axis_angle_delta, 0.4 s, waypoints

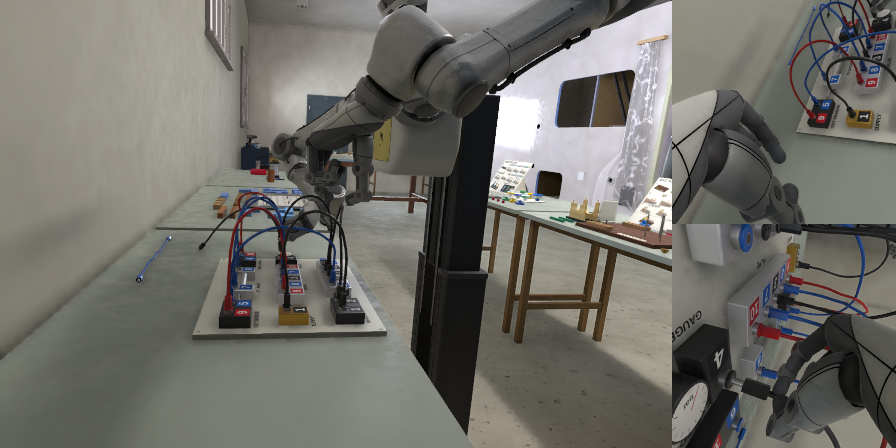R 380 -83 101, 89 5 -46, -4 100 4, 0, tips 18 43 122, 23 57 125, 7 49 67, -11 47 60. L 312 540 304, 0 0 -100, -71 70 0, 12, tips 16 -30 122, 18 -71 124, 7 -47 80, -11 -43 71. Base. Camera 418 1174 400, -16 -97 -20, -99 15 5

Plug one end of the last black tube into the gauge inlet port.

right position: -0.6 0.0 -0.1; gripper: 0.1; thumb: 0.1 1.1 -0.5; index: -0.1 -1.3 -0.8; middle: 0.0 0.0 0.0; ring: 0.0 0.0 0.0
left position: 0.0 0.0 0.0; gripper: 1.3; thumb: 0.1 0.0 0.0; index: 0.0 0.0 0.0; middle: 0.0 0.0 0.0; ring: 0.0 0.0 -0.1
base: 0.0 0.0 0.0
